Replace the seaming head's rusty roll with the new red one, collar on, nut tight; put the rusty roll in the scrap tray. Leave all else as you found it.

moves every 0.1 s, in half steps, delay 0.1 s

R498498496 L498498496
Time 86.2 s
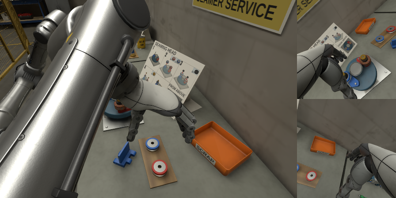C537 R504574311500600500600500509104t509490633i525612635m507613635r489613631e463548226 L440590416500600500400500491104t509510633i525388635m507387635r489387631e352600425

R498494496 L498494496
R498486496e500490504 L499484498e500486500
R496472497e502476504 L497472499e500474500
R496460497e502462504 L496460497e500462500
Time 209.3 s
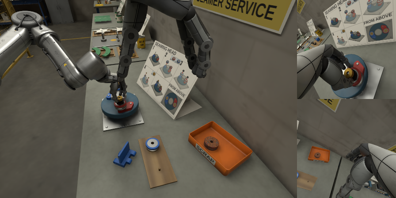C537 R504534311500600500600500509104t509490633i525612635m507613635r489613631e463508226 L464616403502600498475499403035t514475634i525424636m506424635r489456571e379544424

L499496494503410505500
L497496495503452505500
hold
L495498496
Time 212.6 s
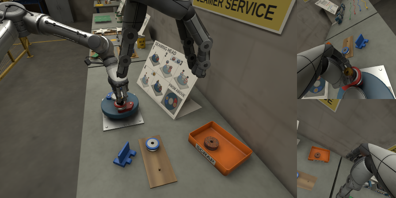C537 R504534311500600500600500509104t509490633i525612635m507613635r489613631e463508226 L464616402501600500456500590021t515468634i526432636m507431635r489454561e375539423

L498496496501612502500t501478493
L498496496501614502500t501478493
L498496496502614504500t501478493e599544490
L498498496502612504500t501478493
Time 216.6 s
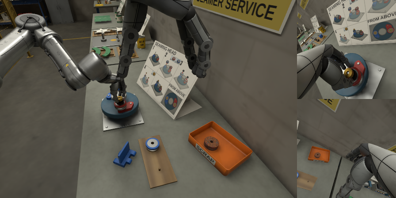C537 R504534311500600500600500509104t509490633i525612635m507613635r489613631e463507226 L464616403502600499493499400034t514475634i526424635m507424635r489456571e387549424

L497498495503426505500
L499498494501470506500e539510493
L497498495
hold
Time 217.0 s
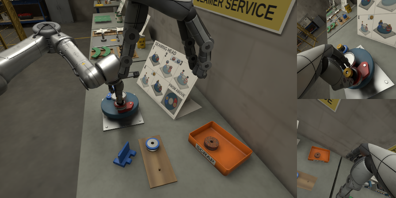C537 R504534311500600500600500509104t509490633i525612635m507613635r489613631e463508226 L464616402500600500526500404034t514475634i526424635m507424635r489456571e396553423

Li500501500m500501500
L496498497500500500500t501496500i500504500m500505500
Li500505500
Lt501496500i500505500m500505500
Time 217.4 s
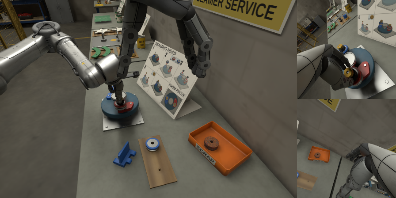C537 R504534311500600500600500509104t509490633i525612635m507613635r489613631e463508226 L464616402500600500526500404028t515472634i526427635m507428635r489456571e396552423

Lt501496500i500505500m500505500
Lt500501500i500505500m500505500
Lt500497499i500501499m500502499
Lt501488497i499504498m499504497r500500498
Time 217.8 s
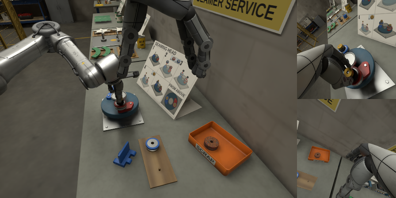C537 R504534311500600500600500509104t509490633i525612635m507613635r489613631e463508226 L464616402500600500526500404025t515472634i526431636m507431636r489456571e396552423

L498498496500504500500t502480494i499507497m499507496r500500497
L498498496500538500500t502478493i498509497m499509496r500500497
L499498498500580500500t502480494i498510497r500500497
L497498499499606498500t501480494r500500497
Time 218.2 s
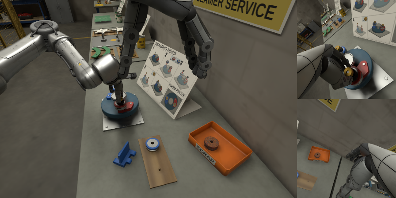C537 R504534311500600500600500509104t509490633i525612635m507613635r489613631e463508226 L464616402499600500498500400022t515469633i525430635m506431634r489456568e389550424

L497498499499612498500t501481494r500500497
L499496498501614497500t501480494r500500497
L499496498499614498500t501480494r500499497
L498496496499614498500t501480494r500499497
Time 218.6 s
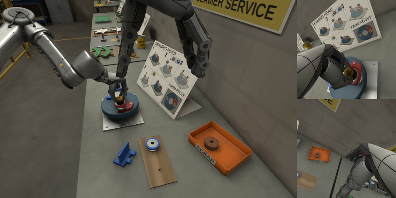C537 R504534311500600500600500509104t509490633i525612635m507613635r489613631e463508226 L464617402498600500425499434022t515469634i525431635m506432634r489456564e368536422

L498498496498612496500t501480494
L496498497496596497500t501480494r500499498
L496496497496576497500t500480494
L499496498499564498500t500481494i499511497r500499499
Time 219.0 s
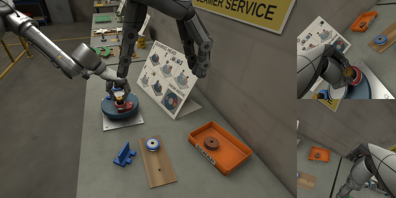C537 R504534311500600500600500509104t509490633i525612635m507613635r489613631e463508226 L464617402499600500400499499022t515469634i525430635m506431634r489454561e360528418

L499498498499560498500t500481494m501508497
L499498498499560498500t500481494
L498498496500560500500t500481494
L497498495500560500500t500481494
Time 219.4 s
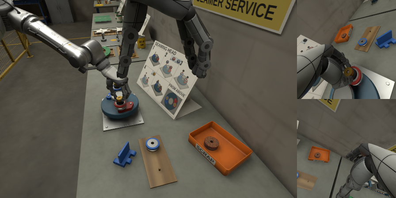C537 R504534311500600500600500509104t509490633i525612635m507613635r489613631e463508226 L464617403500600500409500542022t515469634i526430635m507431634r489454561e362529418

L498498496501570502500t500481494
L497498495501590502500t500481494
L497496495498604501500t499483495m499508498r499499500
L497496495498610501500t500481494
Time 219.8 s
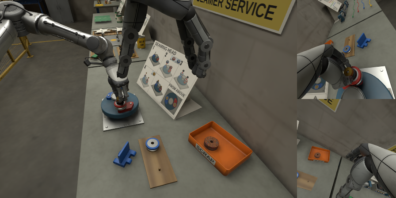C537 R504534311500600500600500509104t509490633i525612635m507613635r489613631e463508226 L464617402501600500451500587022t515469634i526430635m507431635r489454560e372538422

L495498496501612502500t500481494m500508497
L495498496502614504500t500481494e602562504
L495498496502614504500t499481494
L496498497504612503500t499480494
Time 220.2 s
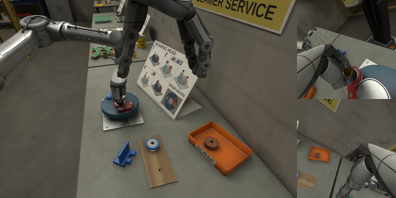C537 R504534311500600500600500509104t509490633i525612635m507613635r489613631e463508226 L464617402501600499531501595022t515470634i526431635m507432635r488453561e390549424

L495498498503612501500t499480494
L495498498503612501500t499480494e573530484
L496498497504596503500t499480494e559506482
L497496499504552503500t499479494m500506498
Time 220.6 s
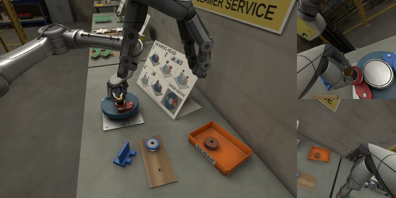C537 R504534311500600500600500509104t509490633i525612635m507613635r489613631e463508226 L464617402501600498589500545022t515470634i526431635m507432635r488453561e404554421

L496496500504516503500t499480494
Lt499480494
Lt499480493
L496498497500500500500t499480493
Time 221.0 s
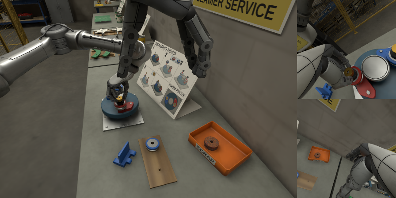C537 R504534311500600500600500509104t509490633i525612635m507613635r489613631e463508226 L464617402500600499592501538022t515470634i526431635m507432635r488453561e405554420

Lt499480493
Lt499480494
Lt499480494
Lt499486496i499507498m500504498
L496496500504498498500t500496499i500502499m500501499
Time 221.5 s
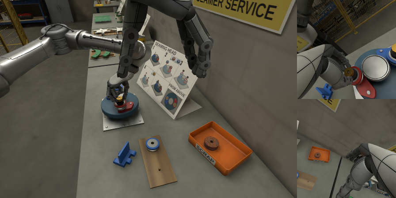C537 R504534311500600500600500509104t509490633i525612635m507613635r489613631e463508226 L464617402500600498592501538022t515470633i526431635m507433635r488453561e405554420

L496496502504498500500t500501500i500499500m500499500
hold
L497498499502490499500i500499500m500499500e505488497
L497498499502450499500t500500499i500499500m500499500
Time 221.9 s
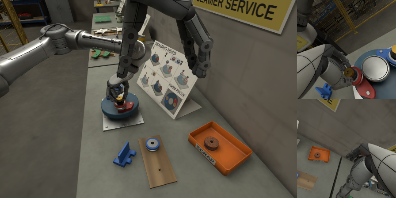C537 R504534311500600500600500509104t509490633i525612635m507613635r489613631e463508226 L464617402500600499591500541026t515472634i526430635m507431635r488453561e405553420

L497498499502410499500t500502500i500497500m500497500
L496498500500390500500t500503500i500497500m500497500
L496496500499386498500
L497496499499386498500t500501500i500498500m500497500r500502503
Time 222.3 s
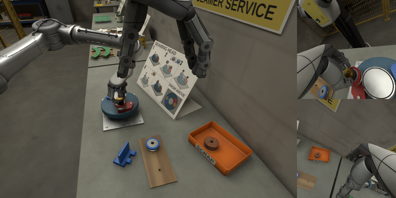C537 R504534311500600500600500509104t509490633i525612635m507613635r489613631e463508226 L464617402500600501540499592031t515474633i526427635m507428635r488453561e393548423

L499496498499386498500m500497500r500501505
L499496498499386498500r501501506
L497496499499388498500i500499500r501501506
L497498499499390498500r500501505
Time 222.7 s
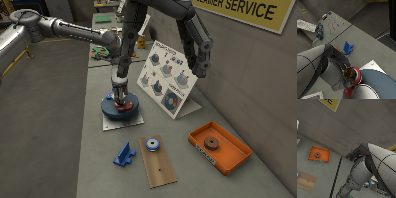C537 R504534311500600500600500509104t509490633i525612635m507613635r489613631e463508226 L464617402499600501469499595033t514475633i526425635m507425635r489455566e379542423

L496498500501394497500r500502504
L496498497500410496500t500500501
L497496495500426496500
L498496496501436497500
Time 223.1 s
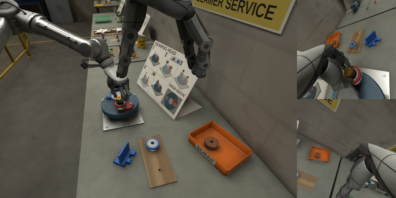C537 R504534311500600500600500509104t509490633i525612635m507613635r489613631e463508226 L464617403498600500414498551034t514475634i526425635m507425635r489457571e364532420

L500498496501438497500e485488492
L499498494500438496500
L498496492500440496500
L496498493501438497500
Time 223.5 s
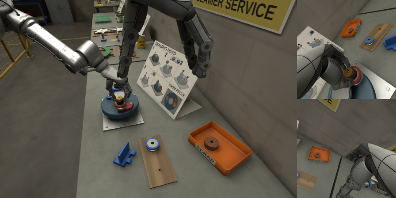C537 R504534311500600500600500509104t509490633i525612635m507613635r489613631e463508226 L464617403499600500400499502034t514475634i526425635m507425635r489457571e359528418

L499498494501422497500
L500498496501402497500
L501498497502390499500
L501498497500388500500
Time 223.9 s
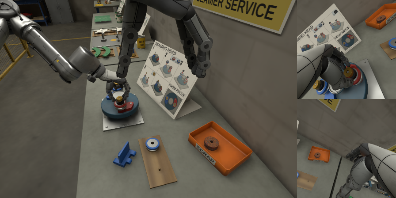C537 R504534311500600500600500509104t509490633i525612635m507613635r489613631e463508226 L464617402500600499415500447034t514475634i526425635m507425635r489457571e363532420

L498498496501388502500
L497498495502388504500e618570512
L497498495502388504500
L499496494502392504500
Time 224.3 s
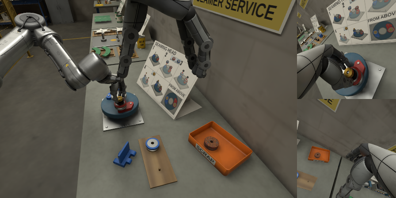C537 R504534311500600500600500509104t509490633i525612635m507613635r489613631e463508226 L464617403502600498483499402034t514475634i526425635m507425635r489457571e381545424

L499498494503426505500
L497498495503470505500
L495498496
hold
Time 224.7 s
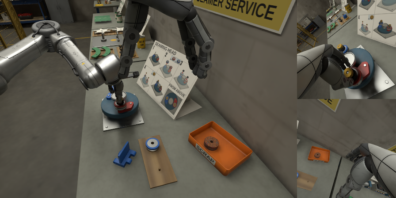C537 R504534311500600500600500509104t509490633i525612635m507613635r489613631e463508226 L464617402500600500526500404034t514475634i526425635m507425635r489457571e396552423

hold
hold
hold
L500498496
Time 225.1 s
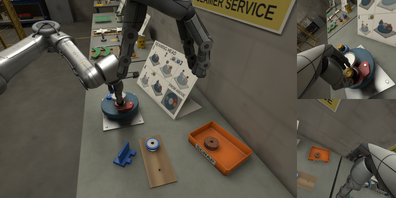C537 R504534311500600500600500509104t509490633i525612635m507613635r489613631e463508226 L464617402500600500526500403034t514475634i526425635m507425635r489457571e396552423

hold
hold
L497498499t500498500
L497498499500498500500t501495500i500503501m500504501
Lt501494500i500504500m500504500
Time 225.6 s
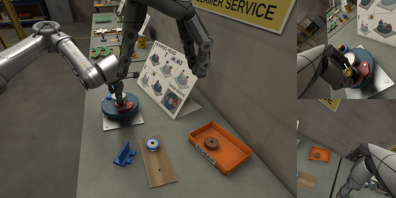C537 R504534311500600500600500509104t509490633i525612635m507613635r489613631e463508226 L464617402500600500526500403033t515474634i526425635m507425635r489457571e396552423

Lt501495500i500505500m500505500
L499498498t500500499i500506500m500506500
Lt500501500
Lt501495499i499501499m500501499
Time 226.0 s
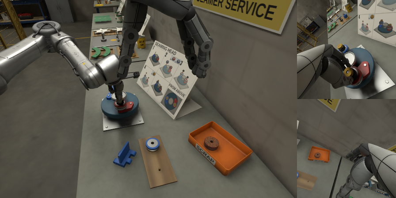C537 R504534311500600500600500509104t509490633i525612635m507613635r489613631e463508226 L464617402500600500527500404025t515471634i526430636m507430636r489457571e396552423

L498498496500508500500t502485497i499503499m499503498r500499498
L498498496499546498500t502477493i498507497m499507496r500500497
L499498498499586498500t502477493i499509497m499509496r500500497
L496496500500604500500t502478493i499510497m500510496r500500497
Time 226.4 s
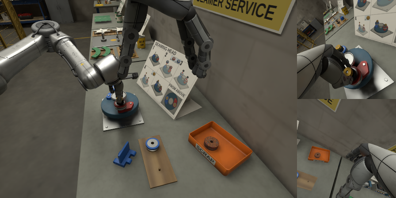C537 R504534311500600500600500509104t509490633i525612635m507613635r489613631e463508226 L464617402500600499505499400021t515468634i525431635m506430635r489456569e389549424

L496496500501608497500t502479493r500500497
L497496499501610497500t502479493r500500497
L499496498499610498500t502479493r500499497
L499496498499610498500t501479493r500499497
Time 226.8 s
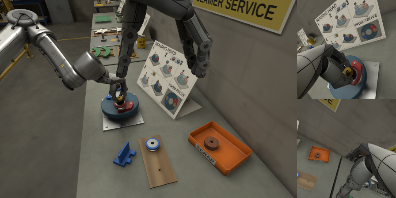C537 R504534311500600500600500509104t509490633i525612635m507613635r489613631e463508226 L464617402499600500440499420021t515468634i526431635m506431635r489456566e373540423

L497496499498606496500t501479493r500499497
L497496499498592496500t501479493r500499497
L499496498499576498500t501479493
L500496500499566498500t501479493r500499499
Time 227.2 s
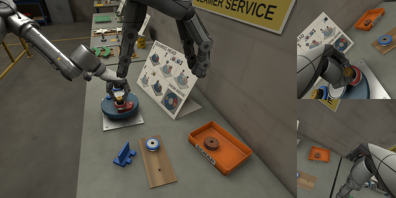C537 R504534311500600500600500509104t509490633i525612635m507613635r489613631e463508226 L464617402499600500401499490021t516468634i526431635m506431635r489455561e360528418

L500496500499564498500t501479493r500499499
L500496500499562498500t501479493
L500496500500560500500t501479493
L499496498500566500500t501479494
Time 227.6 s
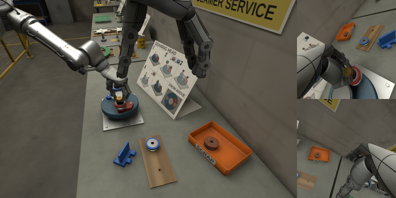C537 R504534311500600500600500509104t509490633i525612635m507613635r489613631e463508226 L464617402500600500407500536021t516468634i526431635m506431635r489454560e362529419

L499496498500578500500t501479494
L501496497498590501500t500480494
L500496496499600503500t500480494
L500496496499606503500t500480493e588556516
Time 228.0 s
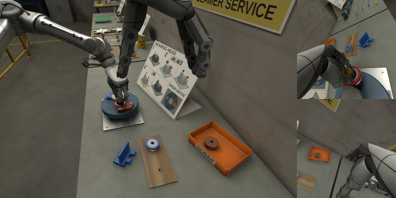C537 R504534311500600500600500509104t509490633i525612635m507613635r489613631e463508226 L464617402501600501436500577021t516468634i526431635m506431635r489454560e368535421

L500496496499610503500t500479493i498510497
L500496496501610502500t500480493
L500496496501608502500t500479493
L497496495501608502500t500480494e595542490
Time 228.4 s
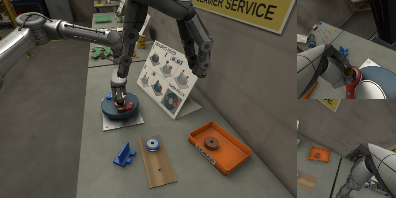C537 R504534311500600500600500509104t509490633i525612635m507613635r489613631e463508226 L464617402501600500519500598021t516468634i526431635m506431635r489454560e390548423

L497496495502610504500t500479494
L497496495504604503500t500479493
L498496496501570502500t500479493
L498496496501528502500t500479493
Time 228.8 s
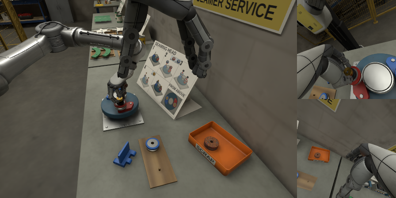C537 R504534311500600500600500509104t509490633i525612635m507613635r489613631e463508226 L464617402501600499581500558021t515468634i526431635m506431635r489454560e402554421

Lt500479493
Lt500479493
Lt500483495i498508498m500507497
Lt500494498i499503499m500503499
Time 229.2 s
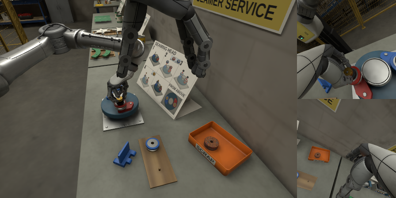C537 R504534311500600500600500509104t509490633i525612635m507613635r489613631e463508226 L464617402500600500584500554021t515468634i526431635m506431635r489454560e403554421

Lt500501500i501500500m500499500
Li500499500
L498496496500496500500m500499500
L498498496500462500500t500500499i500499500m500499500
L496498497500422500500t500502500i500498500m500497500
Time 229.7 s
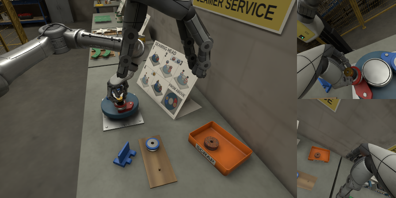C537 R504534311500600500600500509104t509490633i525612635m507613635r489613631e463508226 L464617402500600500582500557025t515471634i526429636m506429635r489454560e403554421

L496498500500402500500t499505500i500495500m500496500r500501503
L496496500500398500500i499496500m500496500r500501506e439468510
L497494499499396498500t500502500r500501507
L499494498499396498500r500501506
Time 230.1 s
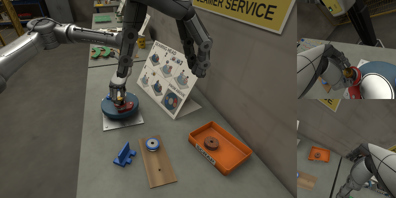C537 R504534311500600500600500509104t509490633i525612635m507613635r489613631e463508226 L464617402499600501516499599034t514475634i525425636m506425635r489455566e388547423

L497496499499396498500r500501505
L497496499499396498500m501500500r500501504
L497496499501396497500
L496498500501398497500
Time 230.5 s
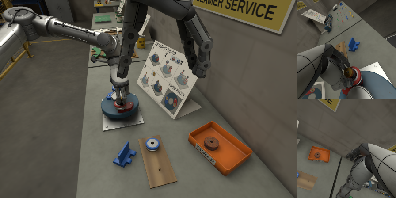C537 R504534311500600500600500509104t509490633i525612635m507613635r489613631e463508226 L464617402498600501451499587034t514475634i525425635m507425635r489456571e375540423

L496498497500412496500
L498496496500426496500
L498496496501434497500
L498496496501436497500
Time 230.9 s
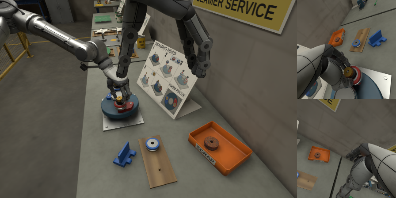C537 R504534311500600500600500509104t509490633i525612635m507613635r489613631e463508226 L464617403498600500407498536034t514475634i525425635m507425635r489456571e362530419

L497496495500440496500
L496498493500440496500
L497498495501434497500
L500498496502418499500
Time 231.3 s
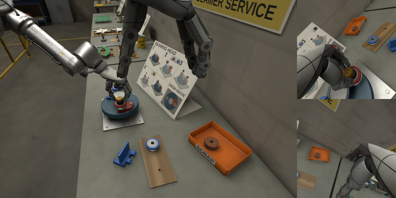C537 R504534311500600500600500509104t509490633i525612635m507613635r489613631e463508226 L464617402499600500400499490034t514475634i525425635m507425635r489456571e360528418

L501498497501404497500
L501496497501398497500
L498496496502414499500
L498498496501452502500
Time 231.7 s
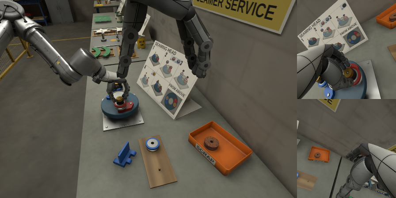C537 R504534311500600500600500509104t509490633i525612635m507613635r489613631e463508226 L464617402501600499429500429034t514475634i525425635m507425635r489456571e369537422

hold
hold
hold
hold
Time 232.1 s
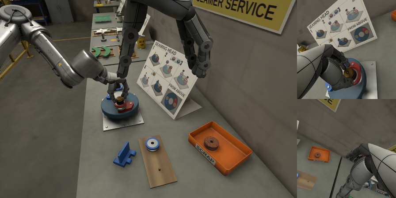C537 R504534311500600500600500509104t509490633i525612635m507613635r489613631e463508226 L464617402500600499434500425034t514475634i525425635m507425635r489456571e370538422

Lt500499500i500501500m500501500
L499498498500498500500t501495500i500505500m500504500
Lm500505500
L496498497502500499500t501495500i500505500m500505500
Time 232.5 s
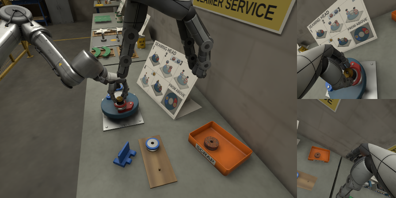C537 R504534311500600500600500509104t509490633i525612635m507613635r489613631e463508226 L464617402500600499434499424028t515472634i525428636m507428635r489456571e371539423

Lt500501500i500505500m500505500
L497498499500500500500i500505500m499500500
Lt501492498i500504499m499503499
Lt502476493i498510496m499510496r500500497
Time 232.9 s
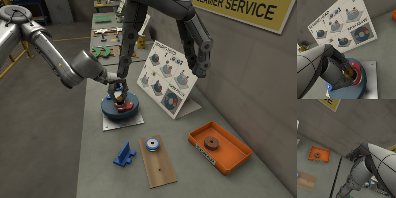C537 R504534311500600500600500509104t509490633i525612635m507613635r489613631e463508226 L464617402500600500434500425025t515472634i526432636m506430635r489456571e370539423

Lt504465487i497516494m499516493
Lt503472491i498513495m500512495r500500497
Lt502472491i498515495m500512495r500500497
Lt502472490r500500497
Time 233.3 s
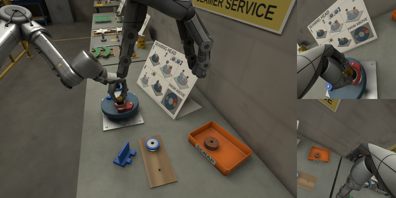C537 R504534311500600500600500509104t509490633i525612635m507613635r489613631e463508226 L464617402500600500434500425021t515470634i525432635m506432635r489456568e370539423

Lt503471490m500512495r500500497
Lt502471490r500499497
Lt502471490r500499497
Lt502471489r500499497
